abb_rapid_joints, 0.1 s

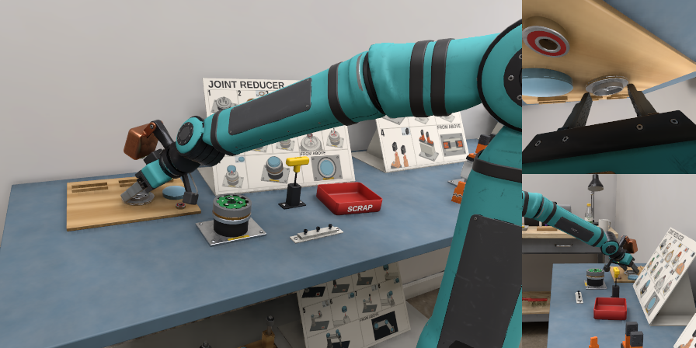R joints -21 -3 120 32 18 -39, 686 283 881, 62 42 -67, -56 83 0, 64. Camera -116 491 1258, 77 -52 -37, -53 -84 8
MoveAbsJ [-21.2,-3.4,119.9,31.8,18.4,-39.3], vmax, fine, tool0;
g_MoveTo 64.2;

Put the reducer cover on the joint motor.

MoveAbsJ [-21.2,-3.4,119.9,31.7,18.4,-39.3], vmax, fine, tool0;
g_MoveTo 24.3;
